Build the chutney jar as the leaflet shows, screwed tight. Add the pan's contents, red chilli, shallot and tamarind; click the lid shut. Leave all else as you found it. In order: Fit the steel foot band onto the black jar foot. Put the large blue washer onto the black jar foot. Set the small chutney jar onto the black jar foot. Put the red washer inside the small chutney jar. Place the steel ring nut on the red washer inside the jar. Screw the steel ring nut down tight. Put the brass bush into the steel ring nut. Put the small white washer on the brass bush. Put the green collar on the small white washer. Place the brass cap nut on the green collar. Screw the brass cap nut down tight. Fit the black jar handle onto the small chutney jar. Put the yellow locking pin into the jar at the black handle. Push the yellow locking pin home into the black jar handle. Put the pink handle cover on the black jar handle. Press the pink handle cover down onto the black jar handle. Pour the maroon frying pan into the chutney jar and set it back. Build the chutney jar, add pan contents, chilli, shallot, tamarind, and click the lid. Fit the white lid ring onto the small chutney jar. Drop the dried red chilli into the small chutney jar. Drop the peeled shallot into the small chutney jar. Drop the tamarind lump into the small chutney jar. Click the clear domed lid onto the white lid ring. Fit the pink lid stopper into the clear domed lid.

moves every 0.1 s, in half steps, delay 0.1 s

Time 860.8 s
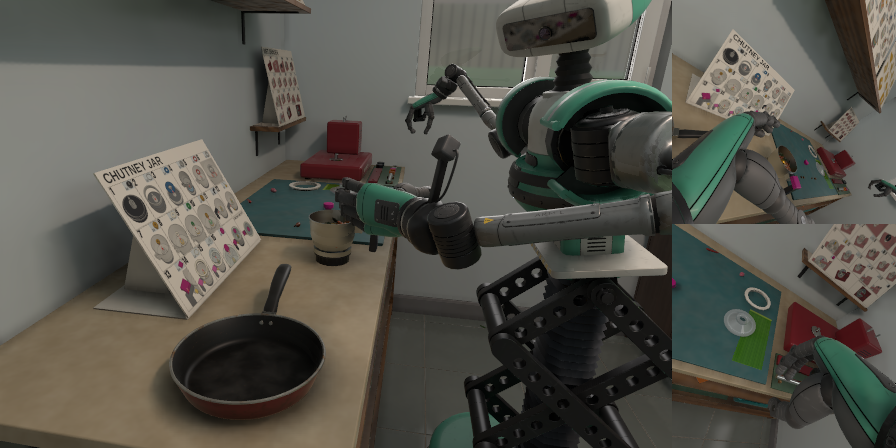C519 R578552669500600500409501542031t515524624i524570625m506570625r490540566l479539560e633547599 L524546433522504597597499478096t516522618i521385619m504384620r487384617l472387596e610522347

B495490511
B492486515
B490482519
B488478524
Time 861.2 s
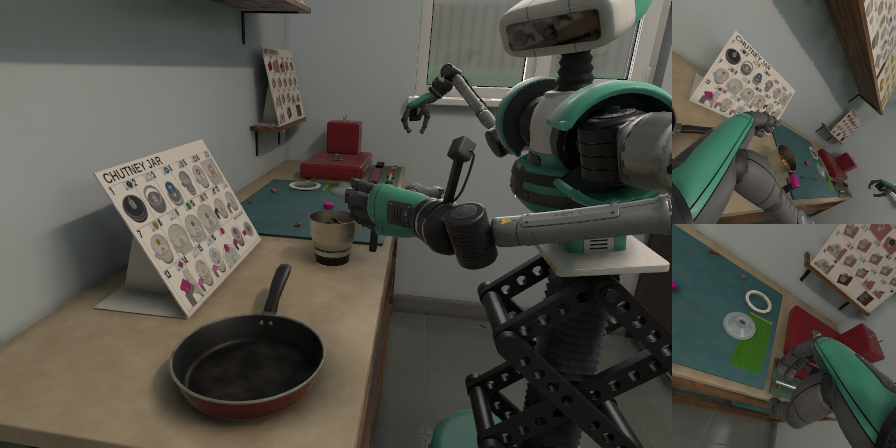C519 R575552671501600500408501539031t515524624i524570625m506570625r490540566l479539560e632547602 L529546434519504598598499481096t516522618i521385619m504384620r487384617l472387596e616522350

B486474528
B484471532
B483467535
B481464538
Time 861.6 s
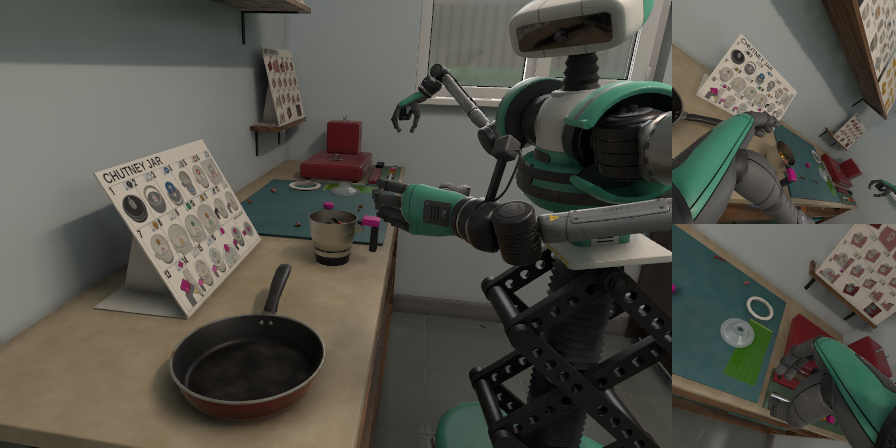C519 R566552676500600500405501531031t515524624i524570625m506570625r490540566l479539560e629547612 L540546436510504599599499490096t516522618i521385619m504384620r487384617l472387596e633522359

B479461541
B478459544
B478457546
B477455548
